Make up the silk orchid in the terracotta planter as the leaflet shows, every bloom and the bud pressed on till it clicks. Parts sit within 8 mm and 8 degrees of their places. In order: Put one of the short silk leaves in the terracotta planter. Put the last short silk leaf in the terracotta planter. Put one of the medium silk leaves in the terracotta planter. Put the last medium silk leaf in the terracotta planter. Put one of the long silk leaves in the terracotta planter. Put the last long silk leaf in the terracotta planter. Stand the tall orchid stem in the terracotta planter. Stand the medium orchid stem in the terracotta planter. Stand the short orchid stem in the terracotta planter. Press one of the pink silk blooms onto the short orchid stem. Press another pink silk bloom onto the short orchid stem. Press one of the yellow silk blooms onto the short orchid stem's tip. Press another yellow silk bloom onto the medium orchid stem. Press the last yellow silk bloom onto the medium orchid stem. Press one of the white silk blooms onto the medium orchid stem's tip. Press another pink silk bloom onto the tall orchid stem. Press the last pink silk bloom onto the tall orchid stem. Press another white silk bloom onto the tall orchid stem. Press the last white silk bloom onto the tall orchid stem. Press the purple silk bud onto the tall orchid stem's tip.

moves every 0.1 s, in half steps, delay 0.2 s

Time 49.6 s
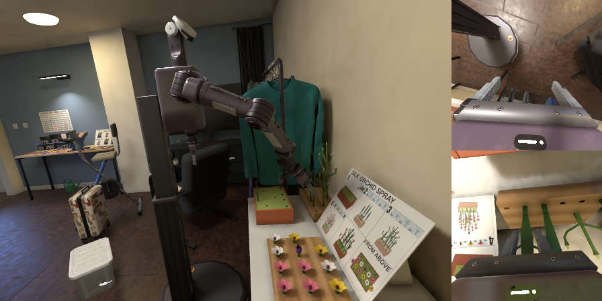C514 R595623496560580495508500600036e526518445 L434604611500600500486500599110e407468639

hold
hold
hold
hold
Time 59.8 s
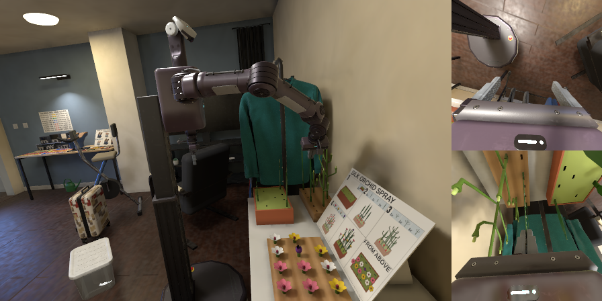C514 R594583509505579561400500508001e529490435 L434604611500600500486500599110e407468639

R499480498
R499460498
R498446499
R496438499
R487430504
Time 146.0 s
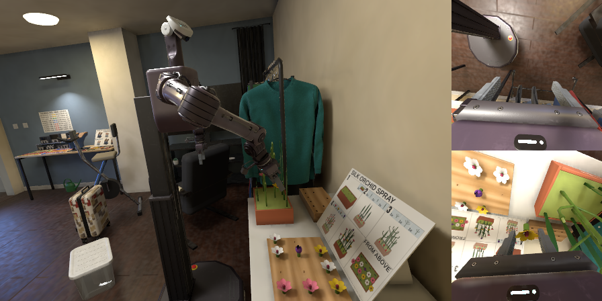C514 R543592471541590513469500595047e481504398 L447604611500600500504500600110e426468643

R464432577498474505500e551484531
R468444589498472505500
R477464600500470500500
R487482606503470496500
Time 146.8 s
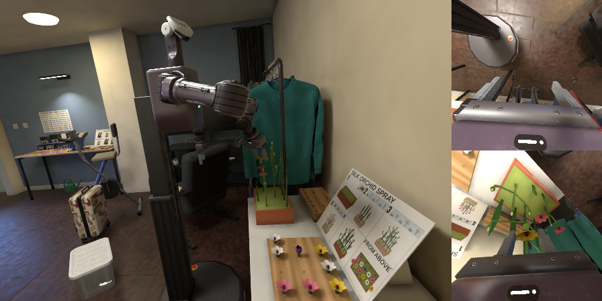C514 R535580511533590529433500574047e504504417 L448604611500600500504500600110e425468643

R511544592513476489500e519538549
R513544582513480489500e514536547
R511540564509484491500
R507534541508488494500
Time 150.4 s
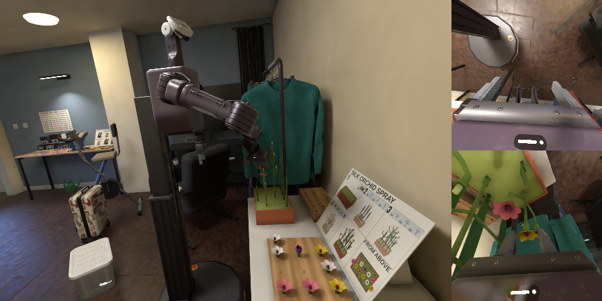C514 R540600539533582548418500557047e509519433 L447604611500600500504500600110e425468643

hold
R495520494
R495512494
R495504494
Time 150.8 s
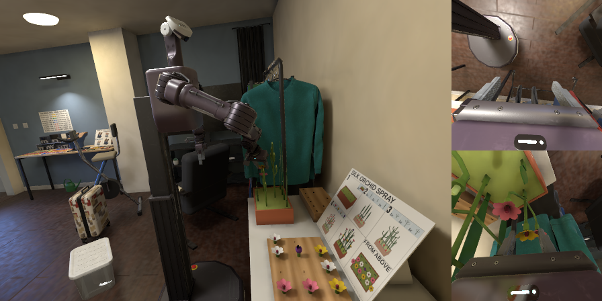C514 R540600539533581548418500557047e508519433 L447604611500600500504500600110e426468643

R497496495e505492502
R497490495e505490502
R496490497e504492503
R496494497
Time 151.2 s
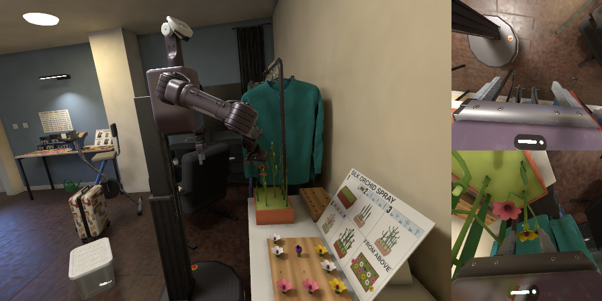C514 R540600539532582547418500557047e509518433 L448604611500600500504500600110e425468643

hold
hold
hold
R497502499
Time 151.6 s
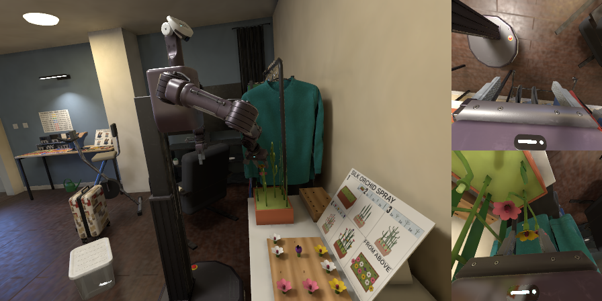C514 R540599539533582547418500557047e509518433 L447604611500600500504500600110e426468643

R497506499
hold
R498502496500500500510
R498502496500500500508
hold
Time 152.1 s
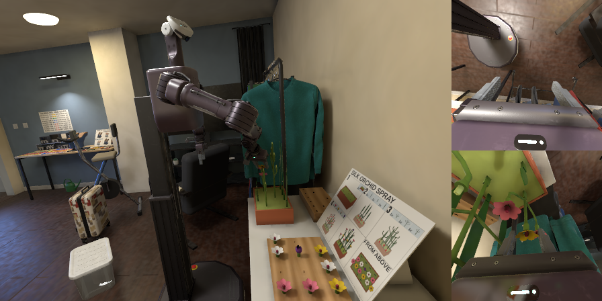C514 R540600539533582547418500557047e509518433 L448604611500600500504500600110e426468643

hold
R497500499
hold
hold
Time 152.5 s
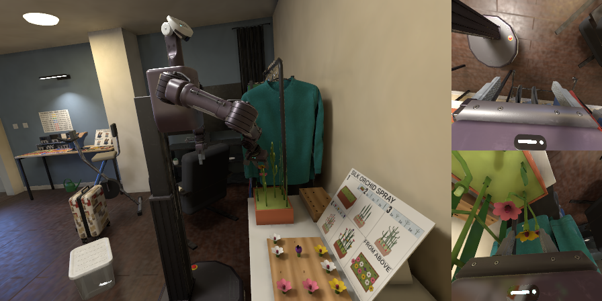C514 R540601539532582547418500557055e509518433 L447604611500600500504500600110e426468643

hold
R492482488
R485466478
R483460464498502501500
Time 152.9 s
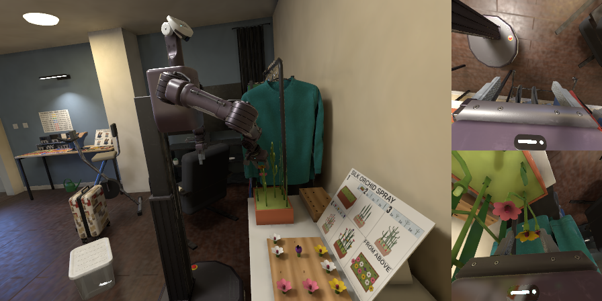C514 R539598538532582547418500557055e509518432 L448604611500600500504500600110e426468643

R483458451496504502500
R483452433496506502500e483464451
R481450416495510504503
R485454405494514505500
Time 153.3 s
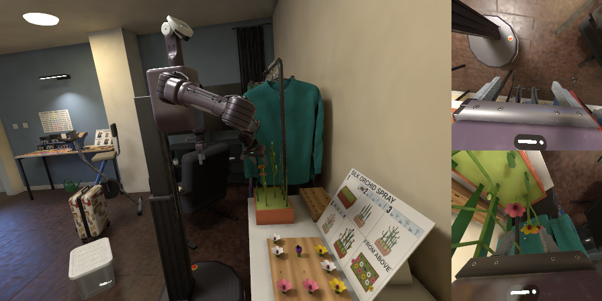C514 R535590528533583545419500559055e506512423 L447604611500600500504500600110e426468643

R488460401494514505500
R492470397494516505500e448464439
R500480395495518504500e441464442
R507498395495520504500e436474446
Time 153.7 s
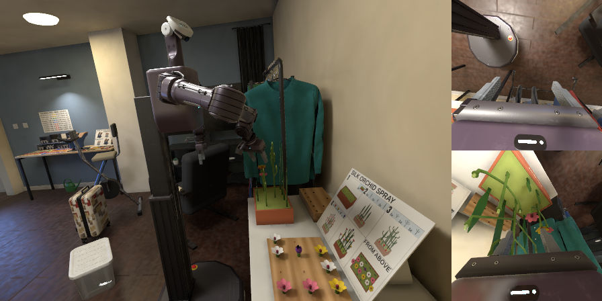C514 R533581506535586537427500568058e495504408 L447604611500600500504500600110e425468643

R514512396497524504500e433484454
R521528401501526502500e435492463
R527540405500524500500e447496473
R531550412501524497500
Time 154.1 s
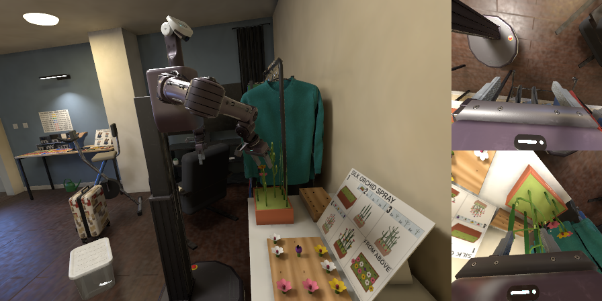C514 R537583483538588529440499580058e480499397 L447604611500600500504500600110e426468643

R533554417503526496500
R532560420500528496500
R531562423500528496500
R531562423502530495500
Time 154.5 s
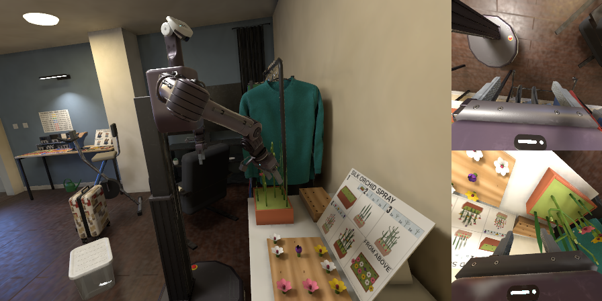C514 R544595465545587522457500590058e473501394 L447604611500600500504500600110e425468643

R530562421501532493500
R530564423501532493500e508518507
R530566425502530495500
R534568428502530495500
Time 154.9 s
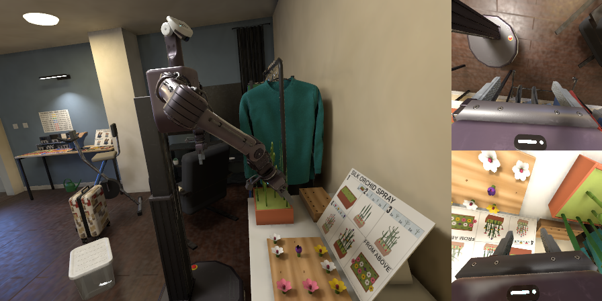C514 R551610447552585511479500598058e472505395 L447604611500600500504500600110e425468643

R533570431500528496500
R535570434500524496500
R536570441500522496500
R534562455498518496500
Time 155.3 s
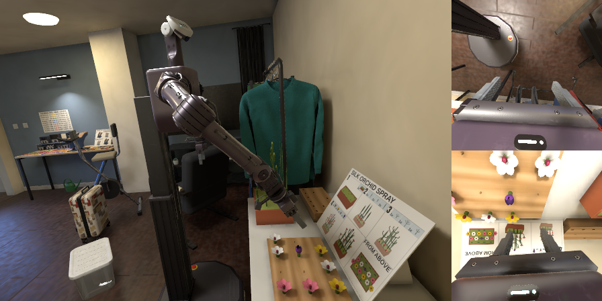C514 R560626431556583500500500600058e477513399 L448604611500600500504500600110e426468643

R532552469499512498500e534536537
R524538486
R516522497
R504510500
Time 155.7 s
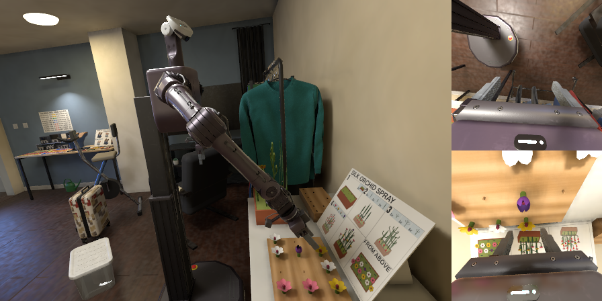C514 R567638424557582495509500600058e483521407 L448604611500600500504500600110e426468643

hold
hold
hold
hold
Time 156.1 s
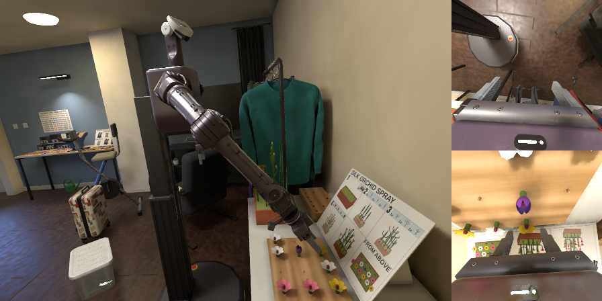C514 R568639424557582495509500600058e484523408 L447604611500600500504500600110e426468643

hold
hold
hold
R498500501
hold
hold
hold
hold
hold
R498498501
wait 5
R504508500
R513518498
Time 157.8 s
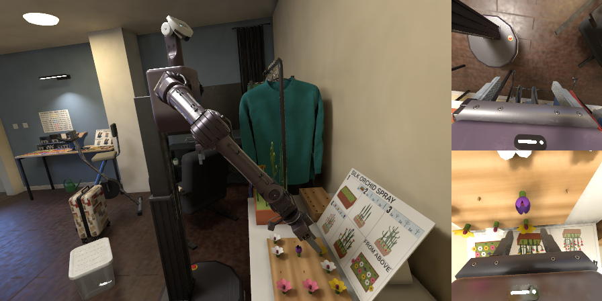C514 R568640424557582495509500600058e484523408 L447604611500600500504500600110e426468643

R517524498
R516526497
R513520498
R508512498
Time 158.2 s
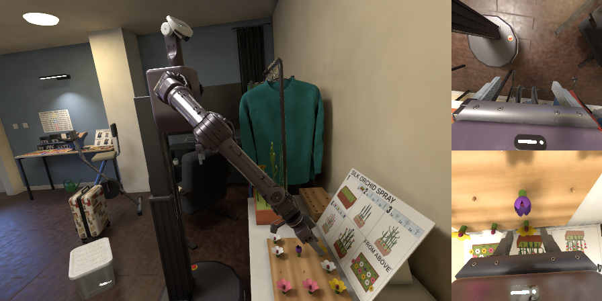C514 R571644423557582495509500600058e487527413 L447604611500600500504500600110e426468643

hold
hold
R498498501500502500460
R500500500500502500460
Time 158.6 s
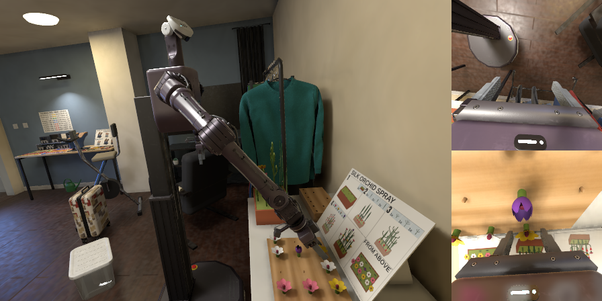C514 R573647423557582495509500600058e488529415 L448604611500600500504500600110e426468643

R498500501500500500460
hold
R497498499500500500460
R499498498500500500490
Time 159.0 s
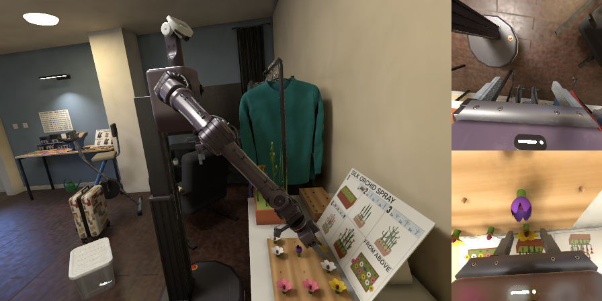C514 R573647423557582494510500600047e488529416 L447604611500600500504500600110e426468643

R499498498502500499490
R498498501502500499490
hold
hold
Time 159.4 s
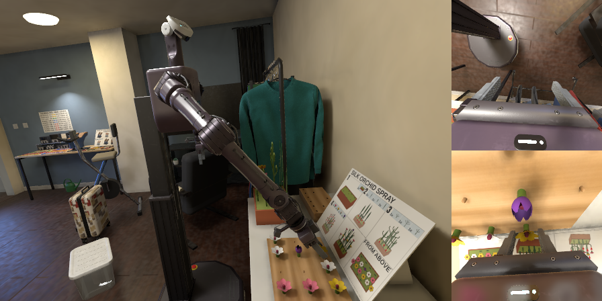C514 R573647423557582495510499600047e488529416 L447604611500600500504500600110e426468643

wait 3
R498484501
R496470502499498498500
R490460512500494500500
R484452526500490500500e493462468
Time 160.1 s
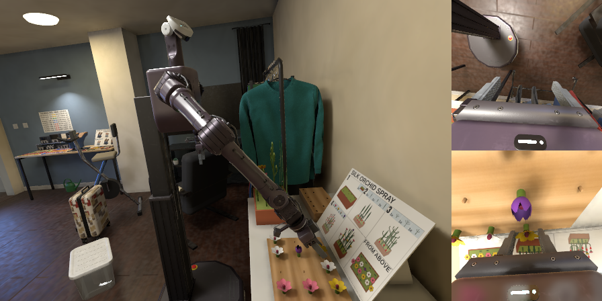C514 R573644423557582495510499600047e487527413 L448604611500600500504500600110e426468643

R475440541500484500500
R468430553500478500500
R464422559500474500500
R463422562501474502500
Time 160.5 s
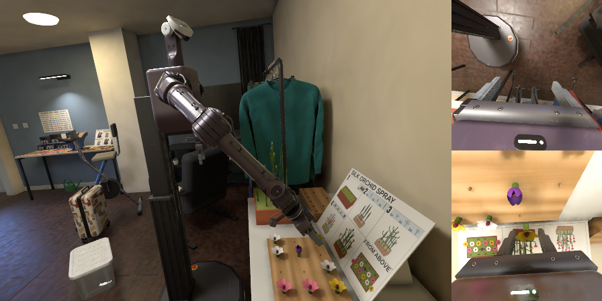C514 R568633430557582500500500600048e483517404 L447604611500600500504500600110e426468643

R463424562501474502500
R463424562500474500500e480458476
R462424563500474500500
R462424563501474502500
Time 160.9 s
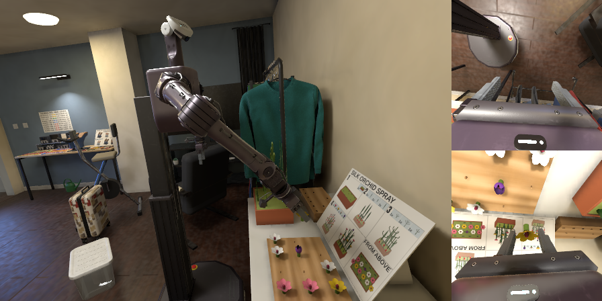C514 R560616444556582511480500598047e477507397 L447604611500600500504500600110e426468643

R462426563501474502500
R460426564498474501500
R462428568500474500500
R462430569500472500500
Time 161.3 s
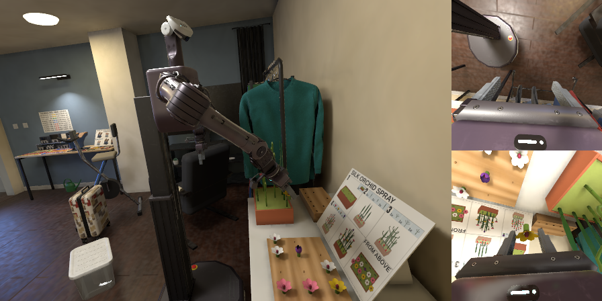C514 R552599458552583522461500592047e472501394 L447604611500600500504500600110e426468643

R462434572500472500500
R461440575501472502500
R462446583501470502500e532490511
R465458588500470500500e546494518
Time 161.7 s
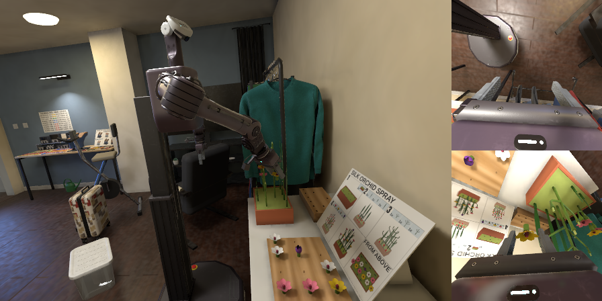C514 R542582476545583533440500580047e472498393 L447604611500600500504500600110e426468643

R471480592500472500500e560504527
R477504591502474499500
R487530584502476499500
R494546574502482499500
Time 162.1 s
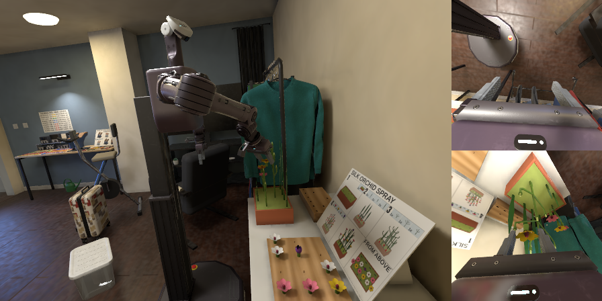C514 R537577494538583542426500567047e484499399 L447604611500600500504500600110e426468643

R498548555502488499500
R500542533501494497500
R500532513
R496522502502498499500
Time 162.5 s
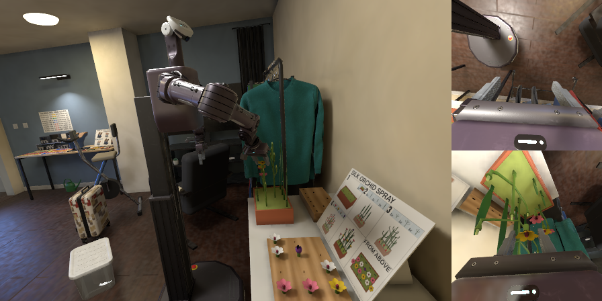C514 R536588509533582547418500557047e493506407 L448604611500600500504500600110e426468643

R496512497
hold
hold
R499498498
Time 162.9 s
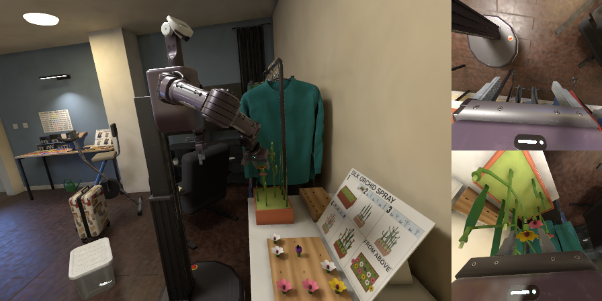C514 R536591510533582548417500556047e493508408 L447604611500600500504500600110e426468643

hold
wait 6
R500502500
R500504500
R498504501
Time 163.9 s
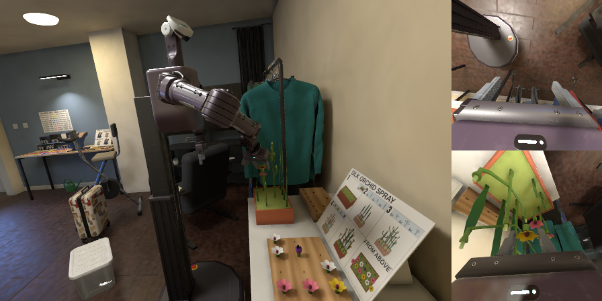C514 R536591510533582548417500556047e494508408 L447604611500600500504500600110e426468643

R497504499
R497504499
R497502499
R497504499e506496504
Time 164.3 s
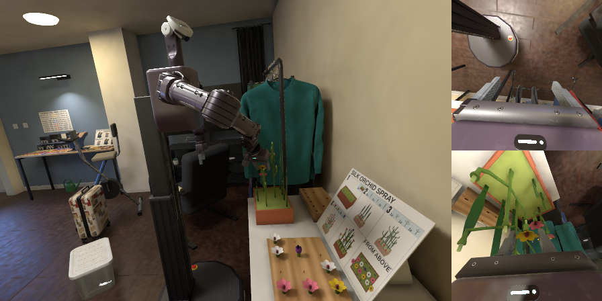C514 R536593510533582547417500556047e494509408 L447604611500600500504500600110e426468643

R499506498
R499504498
R496504497
hold
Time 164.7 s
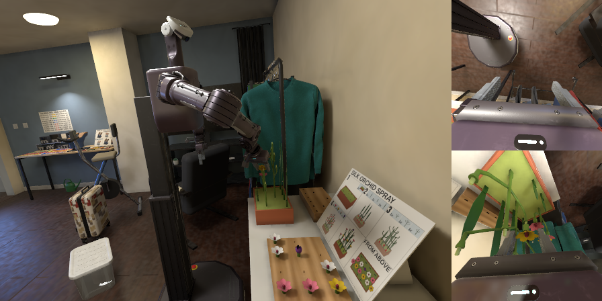C514 R536594510533582548417500556047e494509409 L447604611500600500504500600110e425468643

hold
hold
hold
R500506500
R501512502
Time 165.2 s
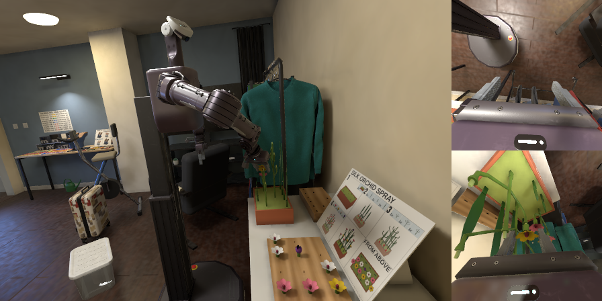C514 R536594510533582548417500556047e494509409 L447604611500600500504500600110e425468643

R501514502
R500518500
R500520496
R499522494
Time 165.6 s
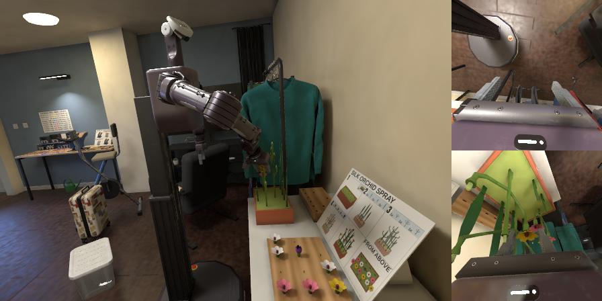C514 R537596511533581548417500556047e495510410 L447604611500600500504500600110e425468643

R498522492
R497520490
R496510487
R495500485
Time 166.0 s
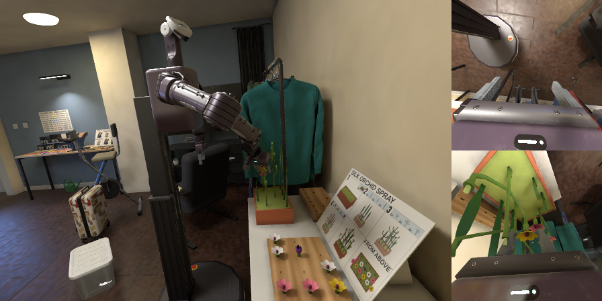C514 R537596512533580549417500556047e495511410 L447604611500600500504500600110e426468643

R496494487
R497488490
hold
R497494499
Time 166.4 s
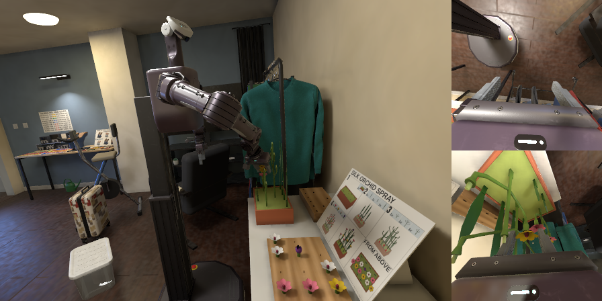C514 R537595510532582548417500556047e494509409 L448604611500600500504500600110e425468643

R497496499497500499500
hold
hold
hold
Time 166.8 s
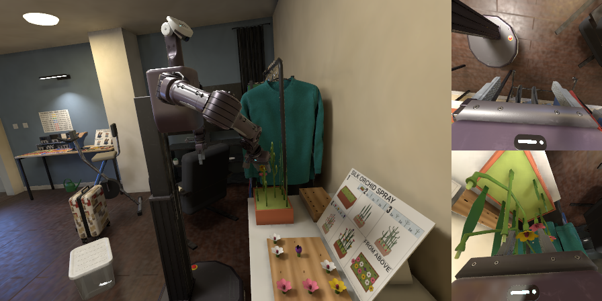C514 R537594510532582547417500556047e494509409 L447604611500600500504500600110e425468643

hold
hold
R497500495
hold
hold
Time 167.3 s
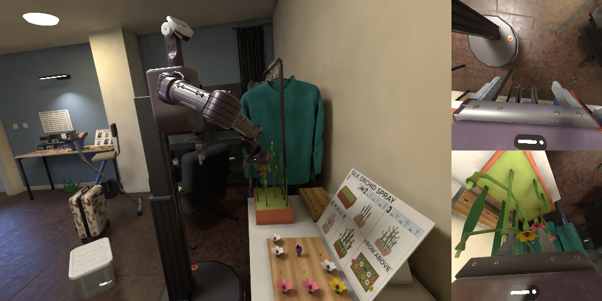C514 R537594510532582548418500557047e494509409 L447604611500600500504500600110e425468643

hold
R498504496
R498508496
R498506496
R499504498499500498510
